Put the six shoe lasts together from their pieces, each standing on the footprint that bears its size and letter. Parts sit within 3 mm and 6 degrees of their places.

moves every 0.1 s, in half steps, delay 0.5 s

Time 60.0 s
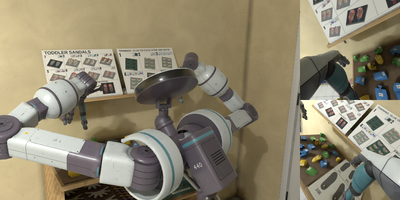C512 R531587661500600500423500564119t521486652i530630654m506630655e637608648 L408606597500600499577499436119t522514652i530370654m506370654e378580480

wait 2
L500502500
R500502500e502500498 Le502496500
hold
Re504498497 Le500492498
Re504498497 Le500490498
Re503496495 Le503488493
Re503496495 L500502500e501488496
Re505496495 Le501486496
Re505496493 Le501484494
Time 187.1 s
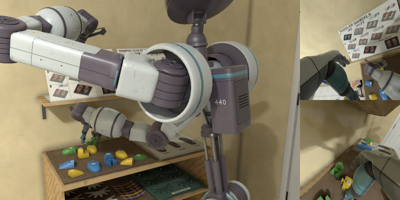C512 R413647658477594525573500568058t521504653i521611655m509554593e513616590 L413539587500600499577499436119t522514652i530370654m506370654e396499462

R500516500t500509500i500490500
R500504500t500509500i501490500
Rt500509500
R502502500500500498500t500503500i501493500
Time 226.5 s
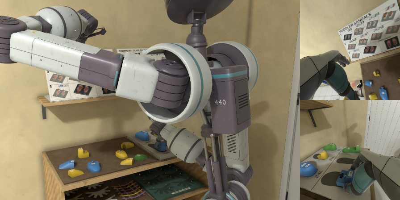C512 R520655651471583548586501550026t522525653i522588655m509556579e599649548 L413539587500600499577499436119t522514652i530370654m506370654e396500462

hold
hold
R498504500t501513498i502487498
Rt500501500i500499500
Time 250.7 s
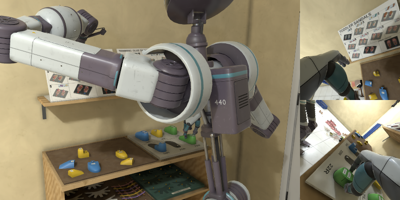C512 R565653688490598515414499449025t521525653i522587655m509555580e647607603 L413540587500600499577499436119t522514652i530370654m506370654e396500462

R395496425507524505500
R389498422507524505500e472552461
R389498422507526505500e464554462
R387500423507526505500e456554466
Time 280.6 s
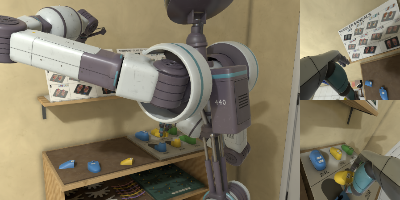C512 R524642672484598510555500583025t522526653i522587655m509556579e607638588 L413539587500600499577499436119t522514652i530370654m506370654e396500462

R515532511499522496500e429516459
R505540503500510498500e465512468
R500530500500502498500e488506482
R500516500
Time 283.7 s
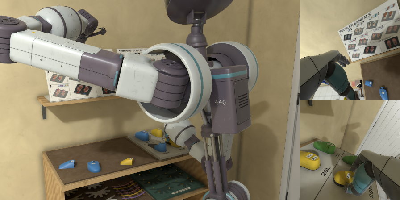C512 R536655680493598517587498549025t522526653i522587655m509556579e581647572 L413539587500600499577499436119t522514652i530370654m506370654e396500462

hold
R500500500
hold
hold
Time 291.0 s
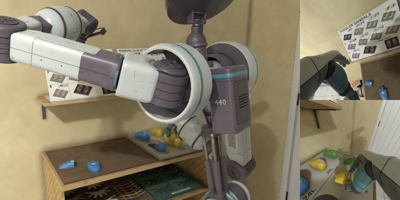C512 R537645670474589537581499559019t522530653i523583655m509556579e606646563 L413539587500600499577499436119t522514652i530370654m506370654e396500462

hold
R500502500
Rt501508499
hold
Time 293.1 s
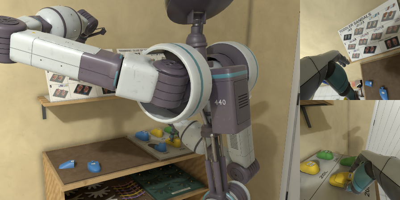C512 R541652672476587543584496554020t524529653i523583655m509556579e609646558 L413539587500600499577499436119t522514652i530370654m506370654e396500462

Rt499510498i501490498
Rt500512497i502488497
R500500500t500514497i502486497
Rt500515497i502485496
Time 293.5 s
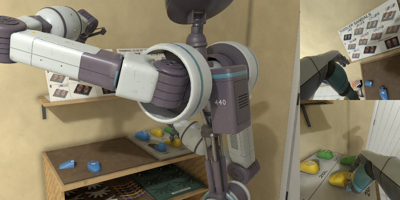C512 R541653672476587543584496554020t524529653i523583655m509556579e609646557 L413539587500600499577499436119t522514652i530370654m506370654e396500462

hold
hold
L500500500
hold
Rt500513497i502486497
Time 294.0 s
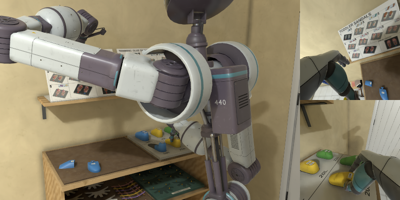C512 R541653672476587543584496554019t524530653i523583655m509556579e609646557 L413540587500600499577499436119t522514652i530370654m506370654e396500462

R500502502t500506499i501494499
R500504502t500499500i500501500
hold
R500502500
Rt500499500i500501500
R500498500t500498500i500502500
R500484500t499494500i499506500m500499502
R500464500t498491500i499510500m500499507
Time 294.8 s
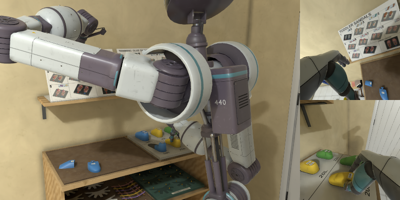C512 R541653672476587543584496554021t524529653i523584655m509556579e609646558 L413539587500600499577499436119t522514652i530370654m506370654e396500462

R487454494500492500500t498490500i499511500m500498509
R472458483500478500500t498490500i499511500m500499509e516492517
R449472469500462498500t499490500i500511500m500500507e537488513
R430486457498446500500t499489500i500511500e551484510
R413494450498434500500t499489500i500511500m500501503e558478513
R406498445498428500500t500489500i500510500e562474522
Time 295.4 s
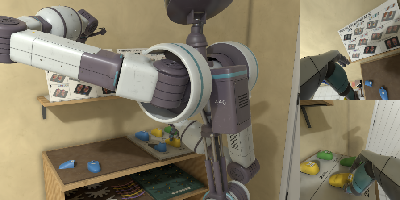C512 R541650672476587543584496554029t523523653i522591655m509555581e608646558 L413539587500600499577499436119t522514652i530370654m506370654e396500462

R399498443498424502500t500493500i500507500e558468537
R398500441496424503500e553466553
R397500443496424503500e544462569
R397500445498424502500
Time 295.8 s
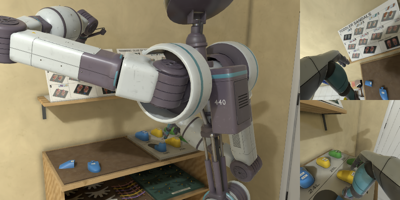C512 R531644666467588535568496573049t522510653i521606655m509554591e614644561 L413539587500600499577499436119t522514652i530370654m506370654e396500462

R395500445498422502500
R395500443496422501500
R393498444496424501500
R393498444496424503500
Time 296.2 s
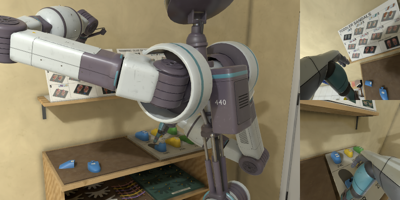C512 R511644653455588514524497597065t521500653i521616655m509554593e625638569 L413540587500600499577499436119t522514652i530370654m506370654e396500462

R393500444496424503500
R393498444496424503500
R391496444498424502500
R389498445498426500500
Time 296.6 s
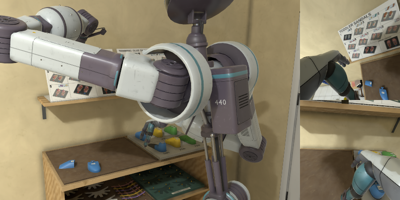C512 R489644641456589488471498596065t521499653i521616655m509554593e627630588 L414539587500600499577499436119t522514652i530370654m506370654e396499462

R389500443498426500500
R388500441498426500500
R390498440498426500500
R393496442498430500500
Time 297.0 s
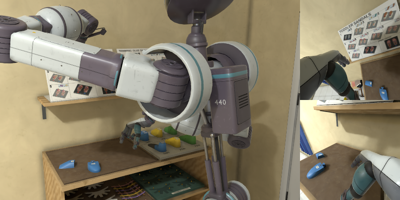C512 R471644629467589469431499572065t521499653i521616655m509554593e616622609 L413539587500600499577499436119t522514652i530370654m506370654e396499462

R408500449498440502500
R429506459500454502500
R456518474500472500500
R479524488500486500500
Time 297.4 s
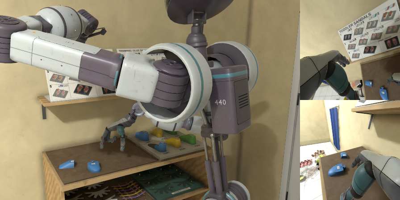C512 R447644615491589456402501521065t521499653i521616655m509554593e589618622 L413539587500600499577499436119t522514652i530370654m506370654e396499462

R493522497
R500512500
hold
hold
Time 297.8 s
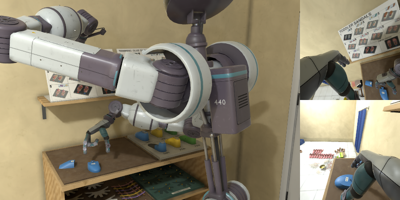C512 R429645605511589456403500477065t521499653i521616655m509554593e559614623 L413540587500600499577499436119t522514652i530370654m506370654e396499462

R500516498
R500532498502500502500t500503500i500497500
R501550496t500507500i500493500
R502554498t500510500i500491500
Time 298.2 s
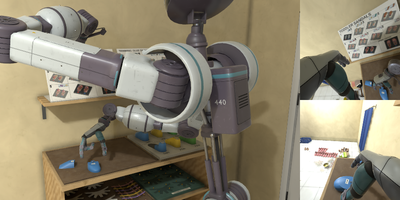C512 R426649603514589456404501471065t521499653i521616655m509554593e554614621 L414539587500600499577499436119t522514652i530370654m506370654e396500462

R500546498t500511500i500490500
R500532498t500511500i500490500
R500516500t500510500i500489500
Rt500509500i500489500
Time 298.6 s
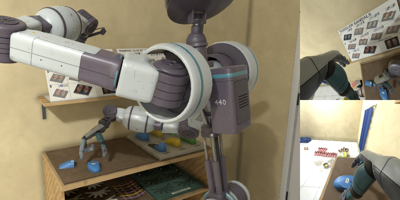C512 R426652603513589457404500471064t521500653i521615655m509554593e554615620 L413540587500600499577499436119t522514652i530370654m506370654e396500462

Rt500509500i501489500
R500500500t500509500i501494500
Rt500502499i500495499
Rt501511498i502486497m500500497
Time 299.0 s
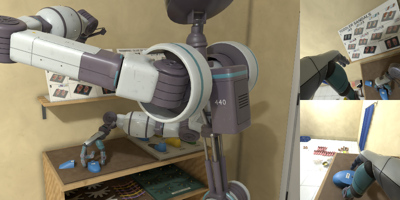C512 R426661602513589457404500471046t522513653i521603655m509554593e554618618 L413539587500600499577499436119t522514652i530370654m506370654e396500462

R500498500t501520496i503477495m500499496
R500478500t502524496i504476495
R500454502t502526495i504475495m500500496
R505430505500504502500m500500496
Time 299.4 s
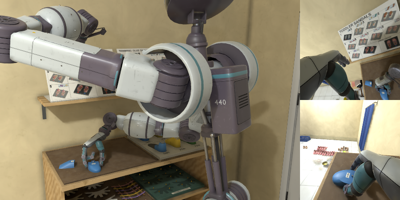C512 R426662603513589457404500471033t521520654i522594655m509554593e554618618 L413539587500600499577499436119t522514652i530370654m506370654e396499462

R514420509500512500500m500500496
R533434520500528500500i503475494m500500496
R550456535500544500500
R568482546498558500500m500500496
R575492550498566500500
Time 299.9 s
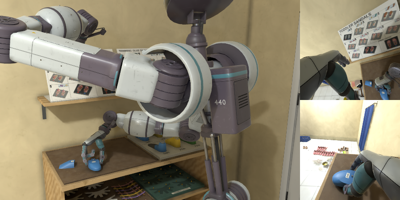C512 R426658603513590457404500471032t522520653i522592654m509554588e555617619 L413539587500600499577499436119t522514652i530370654m506370654e396500462

R580500551498570500500m500501497
R580500551500572500500e620522466
R577500550500572500500
R577502550500572500500
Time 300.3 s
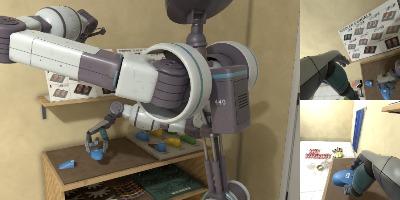C512 R432645607505590456401500490032t522521653i522592655m509554583e566616623 L413540587500600499577499436119t522514652i530370654m506370654e396500462

R575502550500572500500
R577502550500572498500
R575502548502572498500
R575504548502572498500
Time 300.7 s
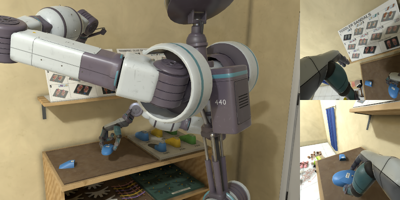C512 R447643618483589459408500538032t522521653i522592655m509555580e592619620 L414539587500600499577499436119t522514652i530370654m506370654e396500462

R573504549502572498500
R573504549502572498500
R571504549502574498500
R571504549499574496500e467538437
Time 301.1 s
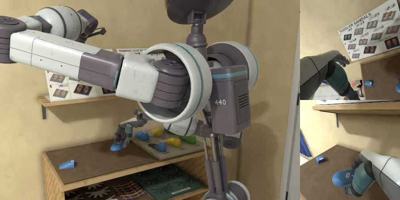C512 R462643629464589472438500579032t522521653i522592655m509555579e609625607 L413539587500600499577499436119t522514652i530370654m506370654e396500462

R571504547499572496500e457532449
R569502548501572496500e449530457
R569506548501574496500e439528461
R567502548499574496500e431522473
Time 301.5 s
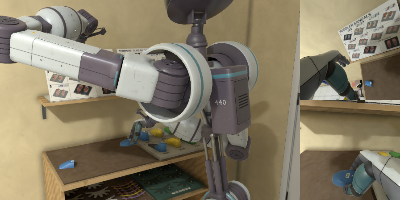C512 R477643640454589493484500599032t522521653i522592655m509555579e612634591 L413539587500600499577499436119t522514652i530370654m506370654e396500462

R562504547499572496500e429518483
R560508543499566496500e419520473
R548516537499554496500e419520461
R534522528499540496500e436514468
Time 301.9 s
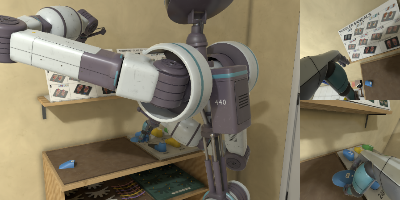C512 R492643651456589515535501594032t522521653i522592655m509555579e606641580 L413540587500600499577499436119t522514652i530370654m506370654e396500462

R517532513499524496500e468506482
R507538503
R500526500
R500516500
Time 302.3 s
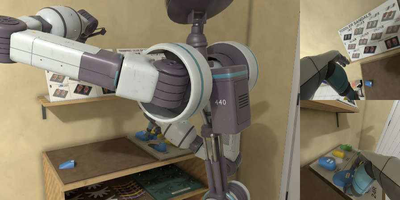C512 R506643662469589534575501566032t522521653i522592655m509555579e593645574 L413540587500600499577499436119t522514652i530370654m506370654e396500462

R498506500500500500500
R498504498
Rt503525495m500501499
hold
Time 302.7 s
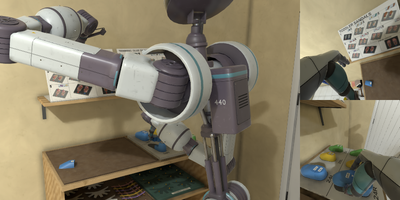C512 R511649666477589539586500550032t522521653i522592655m509555579e585647569 L413540587500600499577499436119t522514652i530370654m506370654e396500462

R500500500
hold
hold
R502500500502500500500
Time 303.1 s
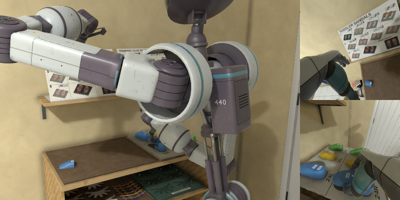C512 R511651666477589539586500550032t522521653i522592655m509555579e585647568 L413539587500600499577499436119t522514652i530370654m506370654e396499462

R504502497
R505502497502502502500
R504504497502502502500
R502506498
R500508500
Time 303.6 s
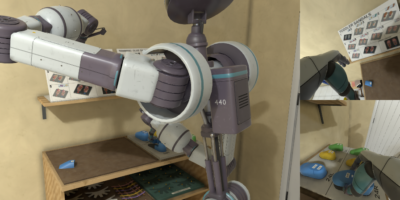C512 R511651666477589539586500550033t522521653i522592655m509556579e585647568 L413539587500600499577499436119t522514652i530370654m506370654e396499462

R500506500
R500506500
R500506500
R500508500
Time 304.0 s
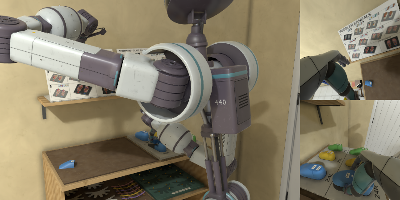C512 R512651665477588541587500550033t522521653i522592655m509556579e586648567 L413539587500600499577499436119t522514652i530370654m506370654e396499462

R502510500
R502510498
R500510498
R500510500500498500500
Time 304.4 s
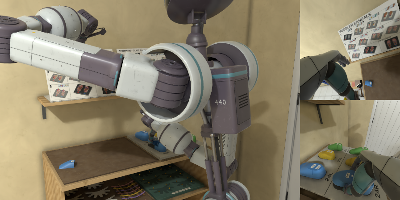C512 R512653665477588541587499550033t522521653i522592655m509556579e586648566 L413539587500600499577499436119t522514652i530370654m506370654e396499462

R500512500
R500512500
R500510498e506500501
R500510500
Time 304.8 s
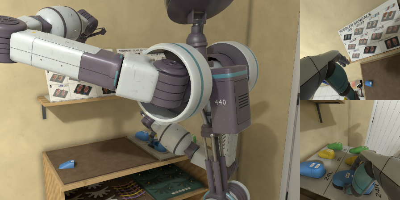C512 R512655665477588541587499550033t522521653i522592655m509556579e587648565 L413539587500600499577499436119t522514652i530370654m506370654e396499462

R500508500
hold
hold
hold
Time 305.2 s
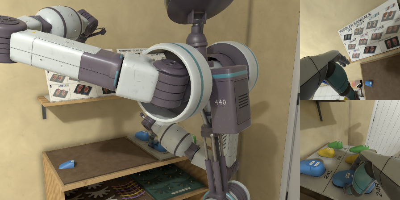C512 R512657665477589540586499550033t523521653i522592655m509556579e587648564 L413539587500600499577499436119t522514652i530370654m506370654e396499462

R500502500t501513498i501487498
R500504500t499500500i500499500
Rt500499500i500501500
R500502500
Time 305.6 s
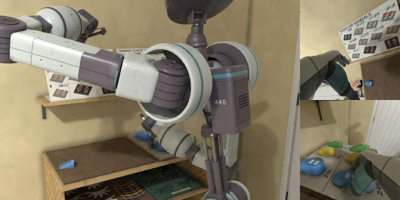C512 R512659665477588541586499550033t523521653i522592655m509556579e588648564 L413539587500600499577499436119t522514652i530370654m506370654e396499462

Rt500499500i500501500
R500496500
R500478500t500496500i500505500m500500501
R498458500t499492500i499510500m500499506
R491440498500496500500t499490500i500512500m500500507e488496523
R480434490500494500500t499490500i500511500m500500507e485494527
R452446475502486500500t499495500i500506500m500500507e478496521
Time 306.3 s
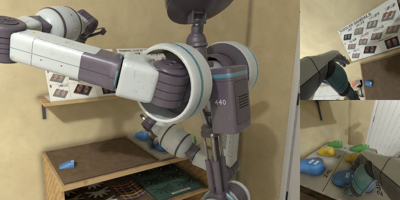C512 R512659665477588541586499550036t523518653i522594655m509556579e588648564 L413540587500600499577499436119t522514652i530370654m506370654e396500462

R423462462502478500500m500499506e471498508
R402486448502472500500m500499505e469502500
R391494444502468502500e469502496
R386502441503466504500e470502494
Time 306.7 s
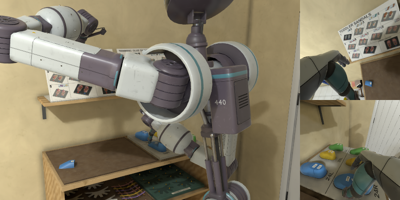C512 R511650664476588540585499552050t522510653i522605655m509556585e587648566 L413539587500600499577499436119t522514652i530370654m506370654e396500462

R384500441503466504500e469500496
R384500441501464504500e465498499
R384502441501464504500e463498499
R386502441501464504500e464496503
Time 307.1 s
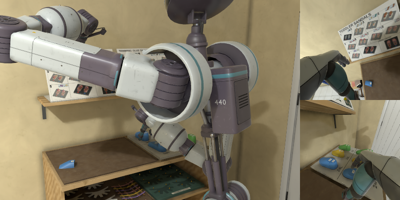C512 R494643656470588537576498565055t521506653i521609655m509554592e581647569 L413539587500600499577499436119t522514652i530370654m506370654e396499462

R384500441501466506500e473488536
R382500442501466506500e475480560
R385502443501464504500e471474569
R385502443501464504500e461478549
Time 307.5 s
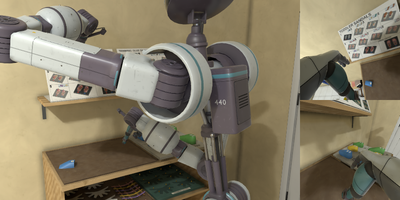C512 R470643644461587530559498581055t521506653i521609655m509554593e574647569 L413539587500600499577499436119t522514652i530370654m506370654e396499462

R385502443499464504500e458472555
R384502441499464504500e452474546
R385498445499464506500e446472537
R387502443497466507500e445468542
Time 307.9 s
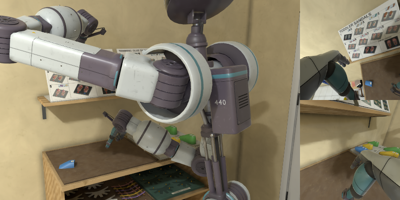C512 R446643631453586522538497592055t521506653i521609655m509554593e567645575 L413539587500600499577499436119t522514652i530370654m506370654e396499462

R391502446499468506500e444466538
R408506457499472504500e453476518
R430514465498478502500e464488501
R460522482498486502500
